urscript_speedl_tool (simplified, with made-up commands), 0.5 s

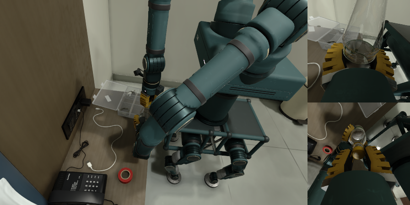R 46 557 562, 0 100 0, 59 0 81, 26. L 43 694 569, 5 17 98, 100 0 -5, 57. Camera 788, 9 71 70, 99 -12 0

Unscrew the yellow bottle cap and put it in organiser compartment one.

right: speedl(in_tool([0.005, 0.005, -0.051, -0.16, 0.03, -0.19]), a=5)
right: rq_move(242)
left: speedl(in_tool([0.000, 0.000, 0.000, 0.00, 0.00, 0.00]), a=5)
left: rq_move(13)
